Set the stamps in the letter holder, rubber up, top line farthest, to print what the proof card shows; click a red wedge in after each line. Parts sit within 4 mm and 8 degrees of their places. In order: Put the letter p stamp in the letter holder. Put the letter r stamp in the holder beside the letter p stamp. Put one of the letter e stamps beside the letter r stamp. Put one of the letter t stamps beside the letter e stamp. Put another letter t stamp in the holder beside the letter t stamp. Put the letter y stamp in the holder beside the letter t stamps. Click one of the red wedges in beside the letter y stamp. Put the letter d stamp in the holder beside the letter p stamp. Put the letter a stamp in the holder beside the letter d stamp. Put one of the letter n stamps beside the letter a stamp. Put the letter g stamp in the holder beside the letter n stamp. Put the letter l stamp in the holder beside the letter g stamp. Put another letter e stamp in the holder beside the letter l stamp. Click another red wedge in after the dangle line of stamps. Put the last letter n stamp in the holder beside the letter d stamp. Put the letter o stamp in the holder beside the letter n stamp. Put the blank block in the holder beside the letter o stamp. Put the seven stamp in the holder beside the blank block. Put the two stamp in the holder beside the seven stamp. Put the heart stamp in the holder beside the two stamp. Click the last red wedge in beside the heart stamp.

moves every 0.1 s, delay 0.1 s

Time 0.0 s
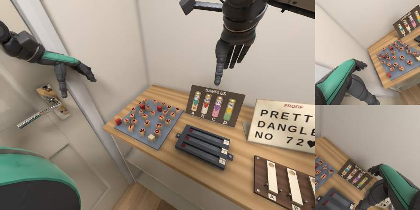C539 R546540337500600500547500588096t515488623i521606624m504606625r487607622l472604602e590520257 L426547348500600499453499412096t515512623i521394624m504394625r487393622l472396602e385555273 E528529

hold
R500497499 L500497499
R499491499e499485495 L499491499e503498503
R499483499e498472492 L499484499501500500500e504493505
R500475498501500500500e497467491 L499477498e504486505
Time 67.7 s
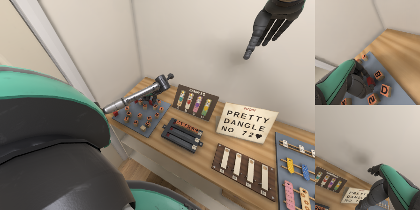C548 R572539345500600499561500580096t515488623i521606624m504606625r487607622l472604602e594508249 L487635383500600500579500439011t515473624i516440625m507456573r490460565l479461558e441582314 E537546

L500499499m500500497r500500497
L500497499m500500497r500500497l501499498
L500494500m500500497r500500497l500500498
L500486500
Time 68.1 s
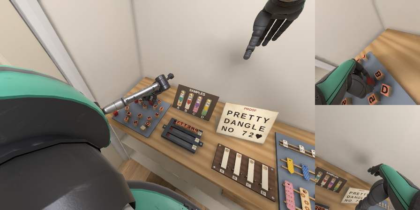C548 R572539345500600499561500580096t515488623i521606624m504606625r487607622l472604602e594508249 L487634382500600500579500439010t515473624i515440625m507456569r490460561l479460555e441582314 E537546

L500479500m500500497r500499497l500500498
L501477498500502500500
L504480496500505500500m500500497r500499497l500499498
L510487489499512501500e491494502
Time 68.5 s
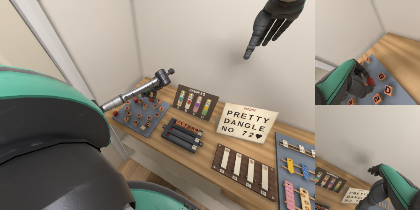C548 R572539345500600499561500580096t515488623i521606624m504606625r487607622l472604602e594508249 L488626382500600500578500438010t515473624i515440625m507456566r490459558l479460553e439581315 E537546

L518494482497521501500t503478493m500500497r500499498l500499498
L526498474496531501500
L533499468495539501500
L535500465494542501500m500499499r499498499l500499500
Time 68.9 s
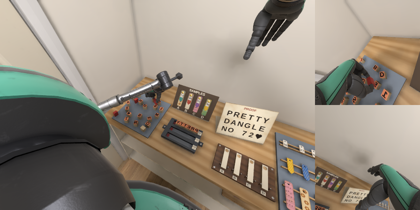C548 R572539345500600499561500580096t515488623i521606624m504606625r487607622l472604602e594508249 L498624371497600495544497410010t515473624i515440625m507456563r490458556l478459551e433579314 E537546

L536500464494543500500
L536501463493543499500e490492502
L536501465493542498500
L532503469493538497500
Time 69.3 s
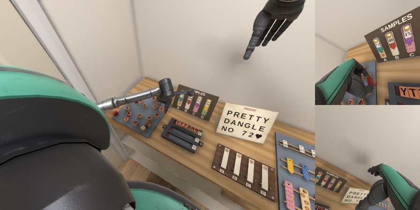C548 R572539345500600499561500580096t515488623i521606624m504606625r487607622l472604602e594508249 L512624358493599490490489401011t516473624i515440625m507455562r489457556l478458551e430577314 E537546

L526506474494531497500
L518509483496521498500
L511511491497512498500
L505510496498505499500
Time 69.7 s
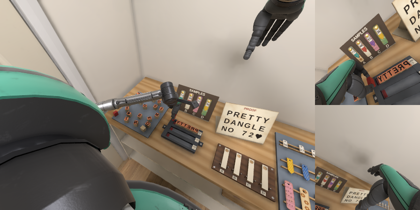C548 R572539345500600499561500580096t515488623i521606624m504606625r487607622l472604602e594508249 L522627348491599486452483414011t516473624i515440625m507455562r489457556l478458551e430576315 E537546

L501507498
L500503500500500500500
hold
hold
